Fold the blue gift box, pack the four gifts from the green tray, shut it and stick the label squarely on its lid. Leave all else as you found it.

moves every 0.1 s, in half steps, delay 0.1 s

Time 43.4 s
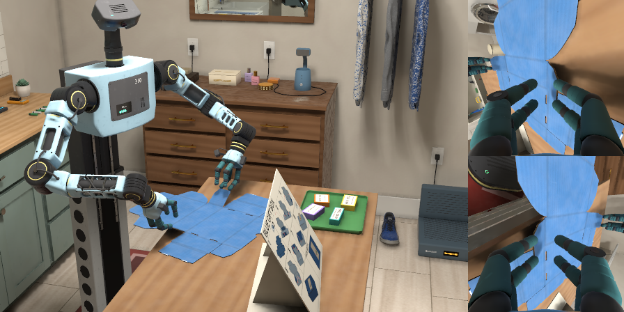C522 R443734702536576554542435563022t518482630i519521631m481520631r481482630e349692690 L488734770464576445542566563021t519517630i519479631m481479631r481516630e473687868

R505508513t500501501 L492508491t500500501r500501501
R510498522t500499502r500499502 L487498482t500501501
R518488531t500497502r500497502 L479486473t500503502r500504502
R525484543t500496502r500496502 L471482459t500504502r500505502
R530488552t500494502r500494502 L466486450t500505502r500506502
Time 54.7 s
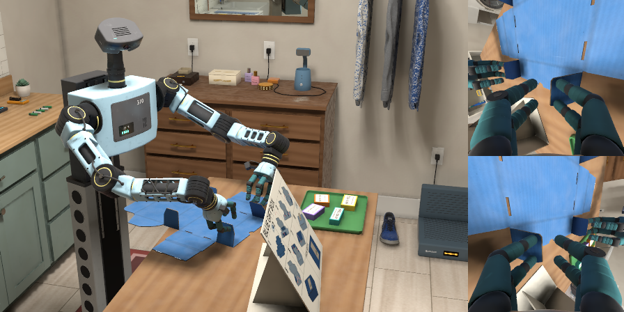C522 R490730690537574556541433562025t519479631i519521631m481521631r481477632e400696691 L517730731463574444541567562026t518522632i519479631m481479631r481520631e489697821

R387496418r500502500 L531496635500500500500
R368504434r500501500 L508504647
R357510447 L490510652
R354516454 L483514652
R357526462 L478526648
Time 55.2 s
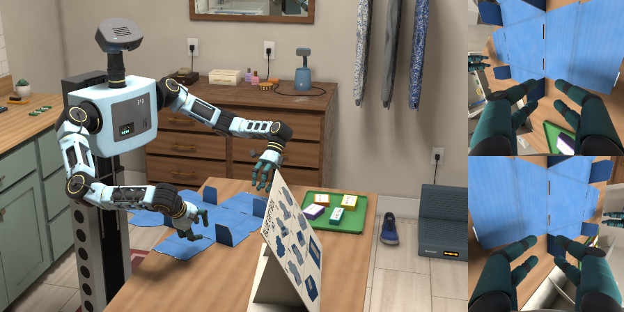C522 R466729675538574555541433562025t519479631i519521631m481521631r481479631e381699683 L522729759464574444541567562025t518520632i519479631m481479631r481520631e489699842

R367536467 L475536635
R404532480 L480532596
L488520551
hold
L500506504
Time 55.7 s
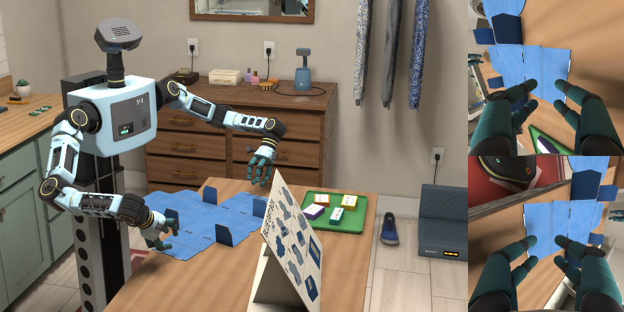C522 R445734670537574556541433562025t519479631i519521631m481521631r481479631e361702681 L518734780464574444541567562025t518520632i519479631m481479631r481520631e482699863

R498504501
hold
R495514503 L497514502
R498538504 L496538500
R498556504 L497556499
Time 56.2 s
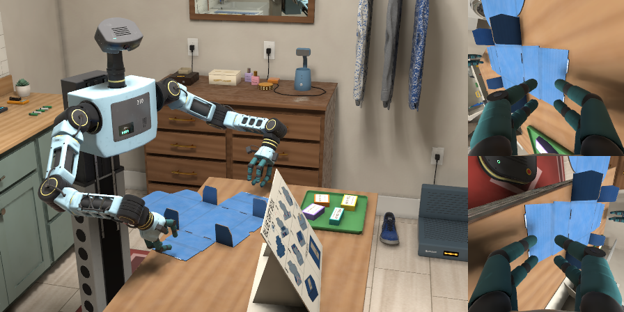C522 R445736670537574556541433562025t519479631i519521631m481521631r481479631e361702682 L518736781463574444541567562025t518520632i519479631m481479631r481520631e482699863

R500558504 L496558498
R501544506 L495544496
R502526508 L492526495
R504510511e499496498 L492512491
R507506517 L489504486
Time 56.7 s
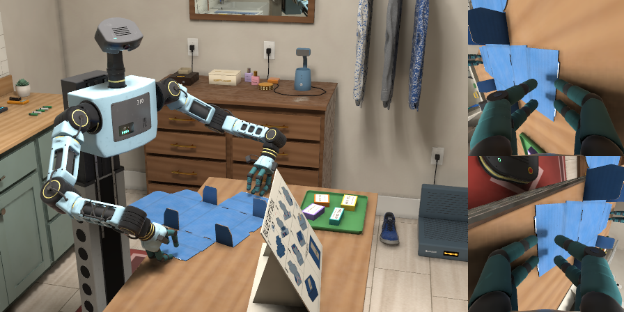C522 R445744671537574556541433562023t519481631i519521631m481521631r481481631e362704683 L517744780463574444541567562024t518519631i519479631m481479631r481520631e481702861

R509504516 L489502486t500501500
Lt500502500
R505502509r500498501 L493500492
R505498509t500499501 L493498492
R503492510 L493492492t500499500
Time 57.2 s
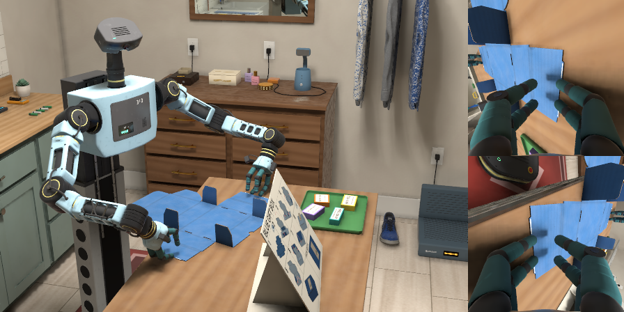C522 R446743672537575555541434562026t519478631i519521631m481521631r481478631e362704683 L517743778464575445541566563027t518523631i519479631m481479631r481522631e481702861

R504486511 L493486492t500497499e506490503
R504480511t500502500 L492478491r500497500
R505474513r500503499 L489472490t500495499r500496500
R507468517t500506499r500505499 L487466487t500494499r500495499
R510464522t500507498r500507499 L484464481t500493499r500493499
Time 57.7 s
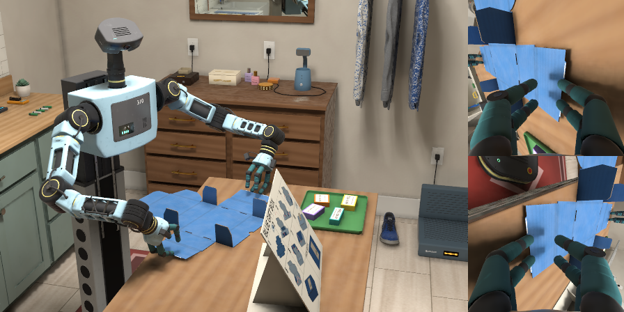C522 R447740673536575555542434562030t519474632i519521631m481521631r481474632e361703682 L516740777464575445541566563029t518525632i519479631m481479631r481525632e482700862

R516462528t500509498r500508499 L480462474t501492499
R520462534t500510498r500509499 L477464469t501491499r500492499
R527468542r500510498 L472470461t501490498r500491498
R532478551t500511497r500510498 L465478453r500492498
R535486556t500508498r500508499 L462486448r500495499
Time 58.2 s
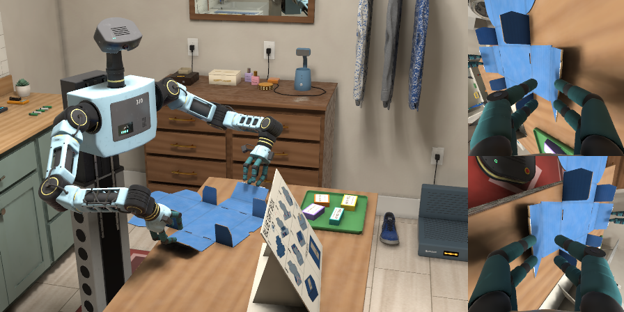C522 R450730678537576554542435563021t519483629i519521631m481521631r481483629e362702681 L513730772464576445542565563019t519515629i519479631m481479631r481515629e484699860

R534490554r500502501 L464490451t500500501r500500501
R520498534505500497500t500497502r500496503 L478498471496500505500t500504502r500504502
R499510503507500496500t500493503r500492503 L498510501494500506500t500506503r500507503
R479528473509500495500t500492503r500491503 L517528529493500504500t500508503r500508503
R469546456t500490504r500489504 L526546545495500503500t500509503r500510503
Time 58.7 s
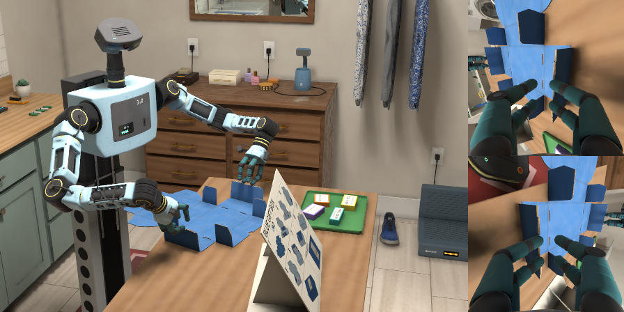C522 R453729682538573557540431561015t519489628i519521631m481521631r481489628e363703682 L510729768462573443540568561016t519512629i519479631m481479631r481512629e483700859

R471558459502500499500t500488504r500487504 L527542547t500511503r500511503
R480564470498500504500t500485505r500484505 L524524541t500513504r500513504
R490560487496500505500t500483505r500482505 L517508529t500514504r500514504
R500546504t500483505r500482505 L509500516t500511503r500511503
Rr500490502
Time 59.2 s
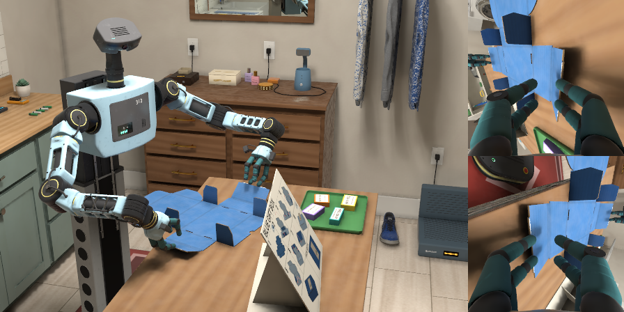C522 R448738675537574556541432561032t519472633i519521631m481521631r481473633e362704683 L516732776462573443540569561029t518525632i519479631m481479631r481525632e482699862

Rt500499500r500497501
Rt500503499r500501500 Lt500499500r500499500
R497502502t500505499r500504499 Lt501497500r500497499
Rt500507499r500506499 Lt501496499r500496499
R495502491t500507499r500507499 L503494510500500500500t500495499r500495499
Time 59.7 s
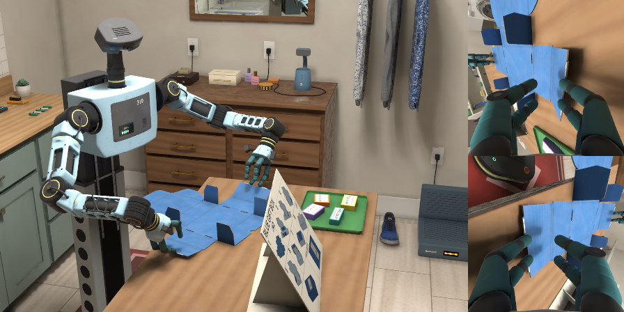C522 R448739675537574556541433562033t519472633i519521631m481521631r481471633e361704683 L516731777462572442540569560031t519527633i519479631m481479631r481526633e482699863

R488500479500498500500t500508499r500507499 L510482522502500499500t500495499r500495499
R482502473t500506498 L495464496510500494500t500496499
R481504472t500502499r500503499 L466448450519500489500
R484506481 L432458401525500483500
L414480370525500483500
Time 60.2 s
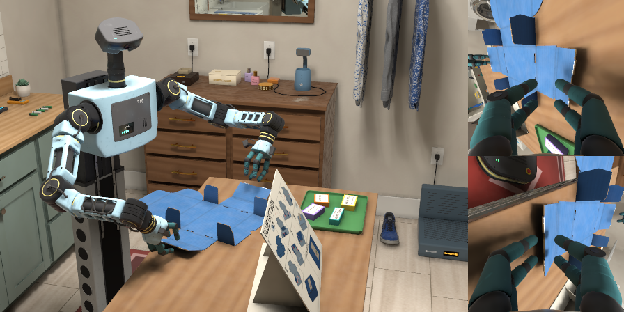C522 R446739671537574556540433562024t519480631i519521631m481521631r481479631e361703682 L512725772466579449543562566025t519521631i519479631m481479631r481521631e485697859

L406506360523500484500
L404520357521500485500
L407540362518498487500
R498500501 L411562369514498489500
L414580374511500491500
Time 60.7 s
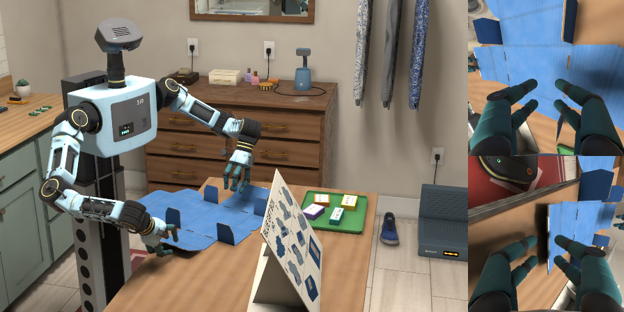C522 R445739670537574556540433562025t519480631i519521631m481521631r481479631e361703682 L495728746474588461548547574025t519521631i519479631m481479631r481521631e488701840

L417590379508500493500
L436582408506500494500
L461568446
L484544481
L497526499
